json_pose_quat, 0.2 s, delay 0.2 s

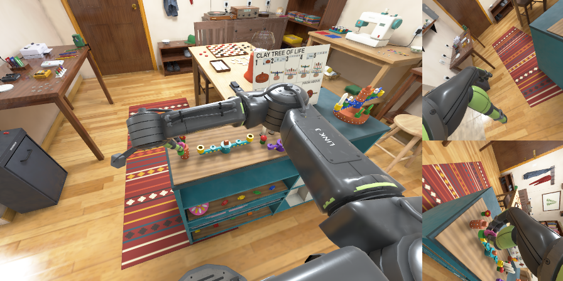R 488 -30 137, 9 -46 -88, 98 19 1, 4, tips 15 35 124, 24 55 125, 6 53 126, -10 42 56, -22 42 51. L 377 401 264, 1 0 -100, -100 0 -1, 96, tips 15 12 123, 21 -106 124, 4 -106 125, -13 -107 122, -28 -104 102. Base. Camera 99 -19 535, 67 -22 -71, -30 -95 0
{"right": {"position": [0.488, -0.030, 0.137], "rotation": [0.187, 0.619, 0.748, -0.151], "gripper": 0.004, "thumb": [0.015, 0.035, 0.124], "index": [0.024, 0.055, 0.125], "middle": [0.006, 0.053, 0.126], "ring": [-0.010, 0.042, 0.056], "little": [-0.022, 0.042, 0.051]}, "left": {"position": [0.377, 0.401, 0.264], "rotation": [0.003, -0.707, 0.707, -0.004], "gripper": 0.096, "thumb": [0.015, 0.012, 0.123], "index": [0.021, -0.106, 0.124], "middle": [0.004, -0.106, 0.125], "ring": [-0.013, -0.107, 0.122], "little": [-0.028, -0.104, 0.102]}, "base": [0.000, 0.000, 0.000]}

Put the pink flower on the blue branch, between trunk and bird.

{"right": {"position": [0.488, -0.033, 0.137], "gripper": 0.000, "thumb": [0.017, 0.052, 0.119], "index": [0.022, 0.047, 0.123], "middle": [0.005, 0.044, 0.121], "ring": [-0.011, 0.042, 0.057], "little": [-0.021, 0.042, 0.051]}, "left": {"position": [0.377, 0.398, 0.265]}, "base": [0.001, -0.052, 0.001]}
